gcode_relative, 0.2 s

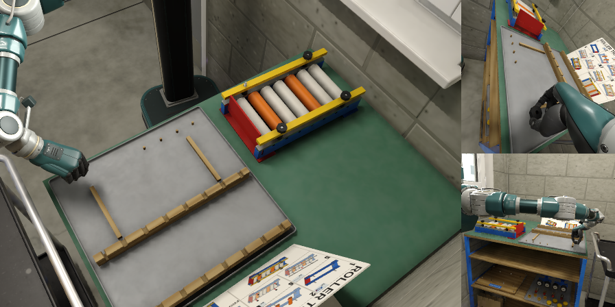R 544 -492 64, 0 0 -100, 49 87 0, 11, tips 15 29 124, 15 66 125, 6 44 67, -10 40 60, -21 40 54. Base. Camera 1144 -377 1013, -45 25 -86, 41 91 5

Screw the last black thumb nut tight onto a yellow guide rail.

G91 G1 X-2.6 Y11.5 Z43.3 A0.0 B0.0 C0.5 S0.0
M100 (middle) 0.0 0.0 -1.8
M100 (ring) 0.1 1.0 -2.4
M100 (little) 0.3 -0.2 -1.3
